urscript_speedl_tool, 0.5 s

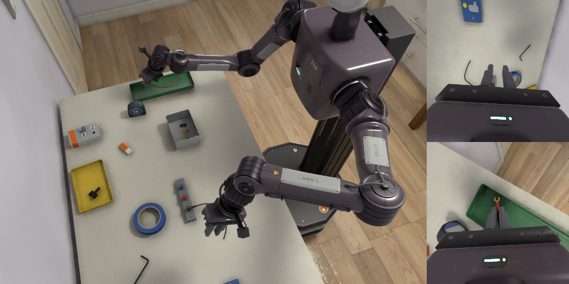R -319 1154 1039, -44 89 13, 57 16 80, 5. L -23 1009 321, -36 91 -22, -89 -40 -20, 21. Base. Camera 1199, -2 85 53, 100 2 0

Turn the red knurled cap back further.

speedl(in_tool([-0.009, -0.004, 0.034, 0.02, 0.00, -0.02]), a=5) # right
rq_move(255) # right
speedl(in_tool([0.001, 0.000, 0.000, 0.00, 0.00, 0.00]), a=5) # left
rq_move(207) # left
set_base([0.000, 0.000, 0.000])
